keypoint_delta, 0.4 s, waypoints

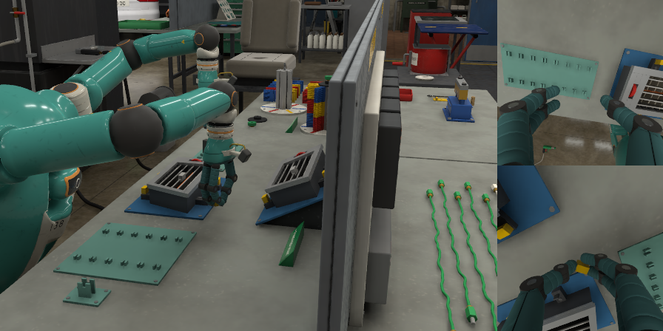R -64 495 1218, -2 100 -3, -58 -3 -82, 8, tips 0 -13 145, 12 9 144, -12 16 147. L -116 411 1622, 0 100 0, -10 0 -99, 60, tips 0 39 145, 12 -38 147, -12 -38 147. Base. Camera 554, 0 32 95, 100 0 0

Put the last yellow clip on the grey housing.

R470501581488500496519500502t500505498i500501500m500490496 L500500500499500496500500504t500500500i500500500m500500500 B500500500
